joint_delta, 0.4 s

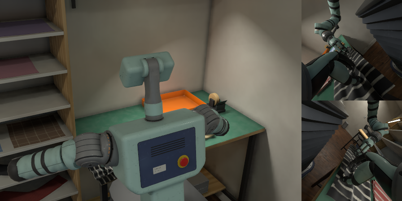R joints 36 55 -49 124 93 -59 -17, 346 -83 17, 0 16 -99, 1 99 16, 30, tips 13 18 105, 17 61 106, 3 61 105. L joints 50 57 -65 123 88 -48 -13, 347 59 17, 0 -15 -99, 1 99 -15, 30, tips 12 -18 105, 18 -61 105, 3 -60 106. Torso joints 196. Base. Camera -853 535 1013, 78 -44 -44, -48 -88 2

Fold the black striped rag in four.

R493508503501506504488507t501493501i500500499m500500500 L493498498514478499520499t503500500i500500501m500500500 B500500500
